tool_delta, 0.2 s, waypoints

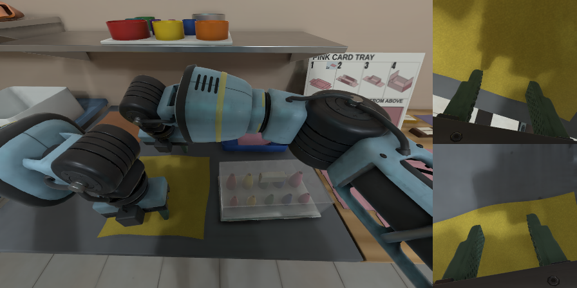R -127 324 313, 0 94 35, 100 0 -2, 50. L -150 356 126, 0 100 0, 99 -1 13, 50. Base. Head 2 44. Camera 394, 0 70 72, 100 0 0

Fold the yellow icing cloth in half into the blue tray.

R490487520500499500500 L498498508500500509500 B500500500
